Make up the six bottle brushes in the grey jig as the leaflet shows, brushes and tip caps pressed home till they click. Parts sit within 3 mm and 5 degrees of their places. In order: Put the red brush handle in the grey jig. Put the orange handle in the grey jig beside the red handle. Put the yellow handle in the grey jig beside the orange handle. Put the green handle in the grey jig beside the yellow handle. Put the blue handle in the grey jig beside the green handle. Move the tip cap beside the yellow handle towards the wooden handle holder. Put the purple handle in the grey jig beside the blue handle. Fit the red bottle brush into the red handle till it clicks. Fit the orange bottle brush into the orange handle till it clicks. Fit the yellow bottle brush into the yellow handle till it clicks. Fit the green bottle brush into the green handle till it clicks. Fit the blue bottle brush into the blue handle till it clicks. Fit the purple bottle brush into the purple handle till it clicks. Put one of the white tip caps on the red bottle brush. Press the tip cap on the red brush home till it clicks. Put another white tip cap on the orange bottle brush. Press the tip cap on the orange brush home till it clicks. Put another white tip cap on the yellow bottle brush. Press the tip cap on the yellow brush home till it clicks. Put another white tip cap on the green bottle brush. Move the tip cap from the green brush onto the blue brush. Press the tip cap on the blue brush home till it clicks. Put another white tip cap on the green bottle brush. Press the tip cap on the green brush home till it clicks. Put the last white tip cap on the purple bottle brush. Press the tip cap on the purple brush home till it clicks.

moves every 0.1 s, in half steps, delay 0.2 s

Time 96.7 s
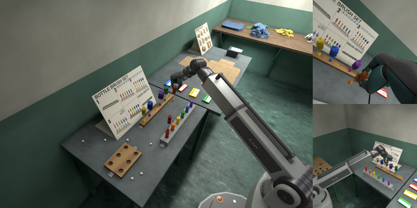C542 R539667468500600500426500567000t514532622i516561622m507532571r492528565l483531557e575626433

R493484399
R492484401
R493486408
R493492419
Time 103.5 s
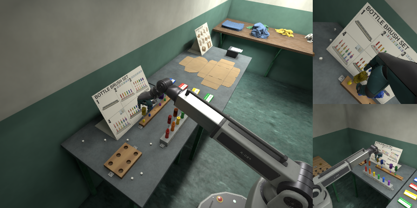C542 R492690445500600500409500542024t515518622i515578623m506536587r491531578l482532570e538644421

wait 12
Rt501502500i500506500
Rt501505500i500502500
Rt500505500
Rt500505500i500499500
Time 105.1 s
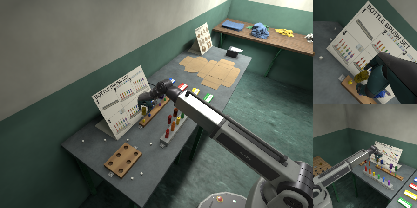C542 R492690445500600500409500543025t515518622i515580623m506536587r491531578l482532570e538644421

Rt500505500
hold
Rt500504500i500505500
Rt500504500
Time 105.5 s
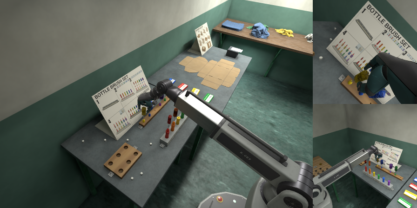C542 R492690445500600500409500543019t515524622i515580623m506536587r491531578l482532570e538644421

Rt500504500
Rt500505500
Rt500505500
Rt500505500
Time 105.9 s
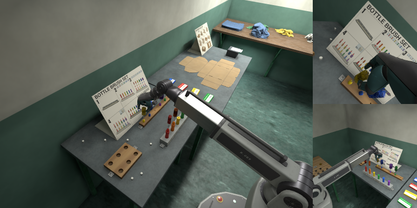C542 R492690445500600500409500543016t515529622i515584623m506536587r491531578l482532570e538644421

Rt500504500
Rt500504500
hold
Rt499503500
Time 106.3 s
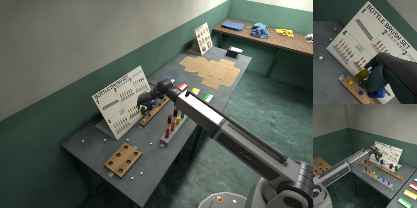C542 R492690445500600500409500543011t516534623i515585623m506536587r491531578l482532570e538644421

Rt499503500
Rt500504499
Rt500504499
Rt500504499
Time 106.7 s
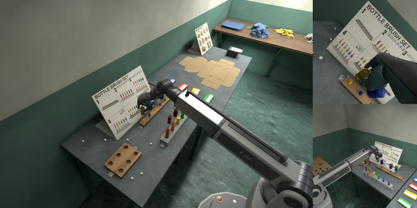C542 R492690445500600500409500543008t515538623i515585623m506536587r491531578l482532570e538644421

Rt500502498i500497500
Rt501510495i500488500m500499497r500499497l501500498
Rt502518491i501478499m500498496r500499496l502499496
Rt503523488i502474497m500498496r500499496
R499496501t503523488m500498496r500499496l502499496
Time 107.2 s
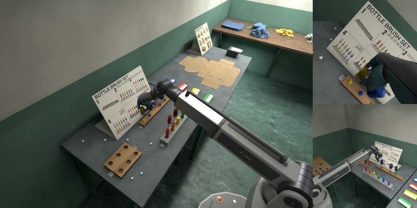C542 R492690445500600500409500543002t516541621i515578623m506536586r492531577l482532569e538644421

R499478501t503528487i502476495m500498496r500499496l501499496
R504458502500502500500m500498496r500499496
R528444501501506501500m500498496r500499496l501499496
R557440499500510500500t503528485m500498496r500499496l501500496
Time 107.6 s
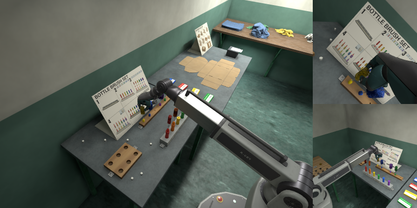C542 R492687445501600500410501543000t516541621i515574623m506535583r492530573l483531564e538640421

R579448500500514500500
R593458500500516500500i504477496m500499496r500499496
R599464497500516500500m500499496r500499496l500500498
R602464498499518499500
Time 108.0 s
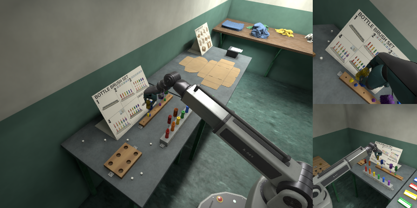C542 R506675445500600500414500550000t516541622i514575623m506535582r492529569l484530559e552631417

R602466500499518499500i503476495m501499496r500500497l500501499
R599468500499516499500
R591472500499514499500m500499496r500501497l500501500
R578480501499510499500
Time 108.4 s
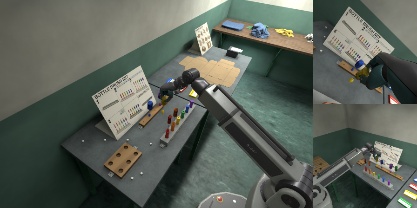C542 R529667444499600500421499561000t516542622i516575623m507535579r492528566l483531557e571625412

R555494500500506497500m500499496
R534502501500504497500m500499496r500500498
R516504502
Rm500499496
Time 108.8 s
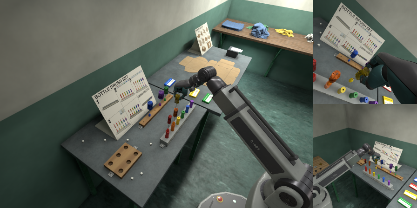C542 R544663443500600500425499567000t515542622i516575623m506534576r492529565l483531557e582623410

hold
Rm501499496
R501502499
R512510478
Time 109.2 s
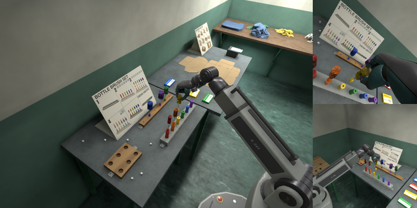C542 R545663444500600500426500567000t515542622i516575623m507533572r492528564l483531557e582623410

R520520460
R514520471
R503516497
R497514508
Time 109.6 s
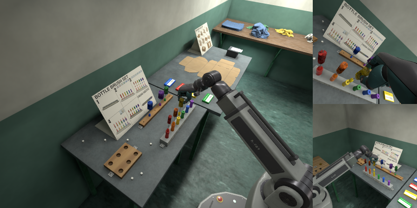C542 R548667438500600500426500567000t515542622i516575623m507533571r492528564l483531557e585627404

R498512507
R498510504
R499508501
Rt505527485
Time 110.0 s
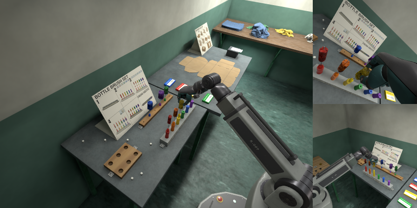C542 R548669439500600500426500567000t515542622i516575623m507533571r492528564l483531557e585629405

hold
hold
R499508501t506535478i504465491
R499516501t506537475i504463489
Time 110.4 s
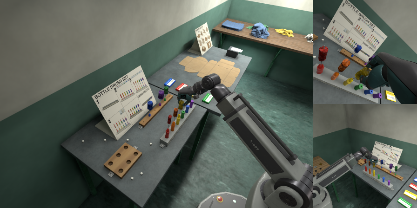C542 R548670439500600500426500567000t516542622i516575623m507533571r492528564l483531557e585629405

R499520501t506538475i502462489
R500520500i499462488
R501520501
R500520503
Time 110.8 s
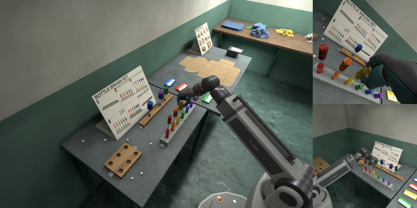C542 R548672438500600500426500567000t514543621i520576623m507533571r492528564l483531557e585632404

R499518501499500499500t507535477
R499518501
hold
hold
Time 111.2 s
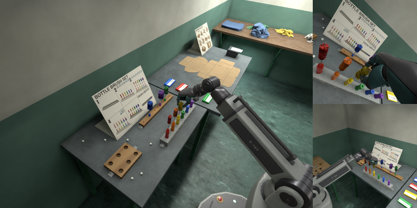C542 R548673438499600501426498567000t514544621i521575623m507533571r492528564l483531557e586632404

R500510503t505528484i498469492
R500504503t502510496i499490499r500500499
R500504500t501500500i501500500m500500501r500500501
R500504500t501500500i501501500m501500500r499500500
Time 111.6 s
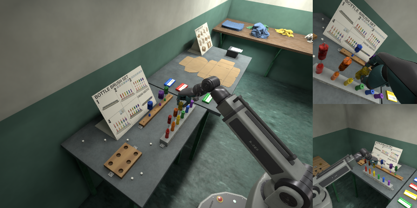C542 R548673439499600501426499567000t513543621i520576623m507533571r492528564l483531557e586632404

Rt501500499i501501500m500500499r500500499
Rt500500499m500500499r500500499
Rt500497499i501502500
R499498501t501490500i499507500m500500505r500500503l500500504
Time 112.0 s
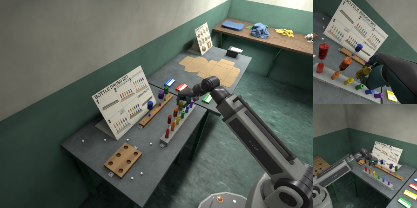C542 R548673439500600500426500567000t514541621i521578623m507533571r492528565l483531557e586632404

R499482501t501481501i496512499m499501510r500499505
R500460503t501479501i495511499m499502511r499502509l500500509
R497436508t500482501i495506499m499503510r499502507l500499507
R494424520i497501499m500502507r499501504l500501507
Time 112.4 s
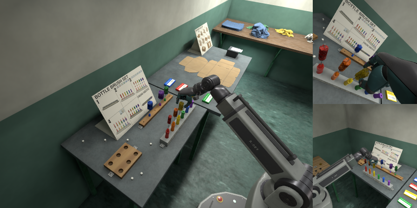C542 R548668439500600500426500567021t515525622i518589623m507534579r492528570l483531561e585628405

R486434546t500495500i498498500r500501503l500501506
R477456571m500501503r500501503l500502504
R470480588i500498501
R469496598i500497501r500501501l500501502
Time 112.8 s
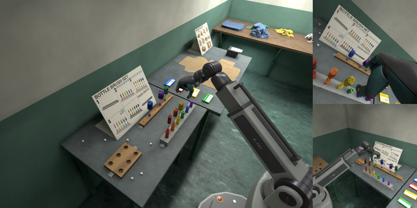C542 R545654448500600500426500567032t515515622i515589622m506536586r492530577l482531569e582615414

R469506601
R470512600i500497500
R470516597i500497500
R469518595i500497500
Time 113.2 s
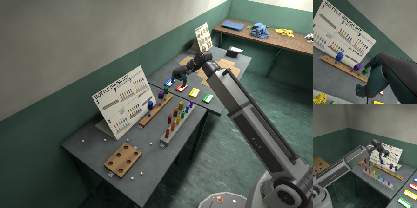C542 R539654470500600499426501567031t515515622i515586623m506536587r492532578l482532570e574614435

R469520595i499497500
R469524592
R474546577i500497500
R478568559
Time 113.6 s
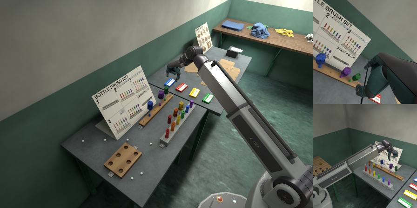C542 R532659491500600499426501567029t515515622i515582623m506536587r492532578l482532570e567617455

R486588538
R492596521
R497590508
R499576501
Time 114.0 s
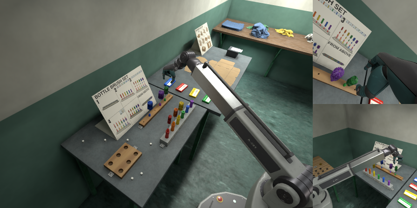C542 R529676500500600500426500567028t515515622i515580623m506536587r492532578l482532570e564632464

R499556499
R499538499
R501518499
R500506500
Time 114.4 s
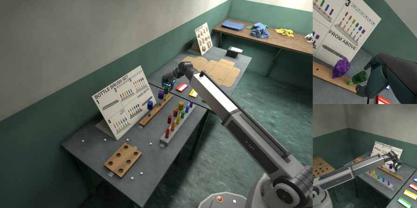C542 R529689500500600500426500567028t515515622i515580623m506536587r492532578l482532570e564643463

hold
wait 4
R501498499
hold
R500500500
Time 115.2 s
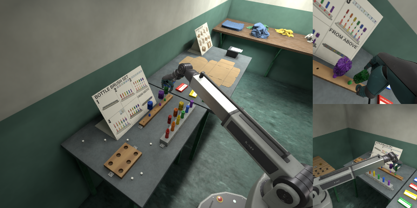C542 R529690500500600500426500567028t515515622i515580623m506536587r492532578l482532570e565644463

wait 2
Rt500501500i500495500
R497500500t500503500i500494500
Ri499494500
Rt500503500i499495500
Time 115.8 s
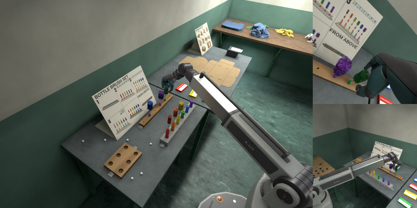C542 R529690500500600500426500567027t515515622i515578623m506536587r492532578l482532570e565644463

Ri500497500
Rt500502500i500496500
Rt500502500
Rt500504500i500497500
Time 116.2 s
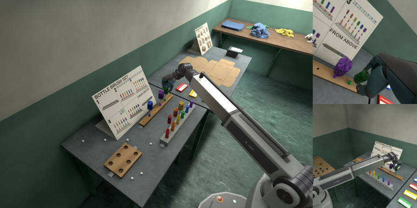C542 R528690500500600500426500567021t515518622i515573623m506536587r492532578l482532570e564644463

Rt500505500i500497500
Rt500505500i500497500
Rt500505500i500497500
Rt500505500i500496500
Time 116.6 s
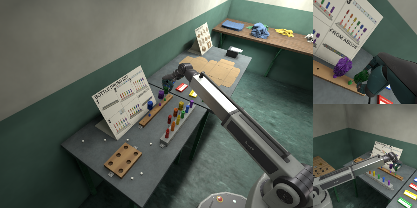C542 R528690500500600500426500567015t515523622i515569623m506536587r492532578l482532570e564644463

Rt500505500i501496500
Rt500501500i500499500
Rt501511497i502489498m500499498r500499498l501500499
Rt502521492i503479494m500498496r500499496l501499496
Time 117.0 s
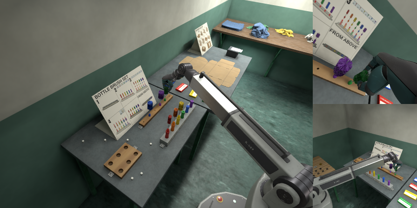C542 R528690500500600500426500567011t515526623i515566623m506536587r492532578l482532570e564644463

Rt503527489i505472491m500498496l502499496
Rm500498496r500499496l502499496
R500490500t503527489m500498496r500499496l502500496
R500472500m500498496r500499496l501499496
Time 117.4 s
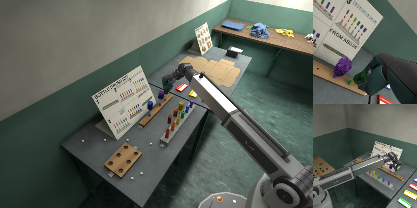C542 R528690500500600500426500567007t515527622i515564622m506535583r492531575l483531566e564644463

R507452490m500499496r500499496l501499496
R516436471m500499496r500499496l500499496
R530434450m500499496r500499496
R540446432m500499496r500499496l500500498
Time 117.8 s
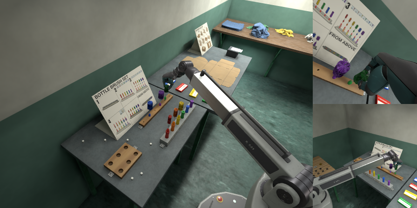C542 R530682498500600500426500567006t515528622i516565623m506533579r492529571l484530562e566635460

R548458422m501499496r500499496l500501498
R549464418
R551466417m500500497r500500496l500501499
R549468418
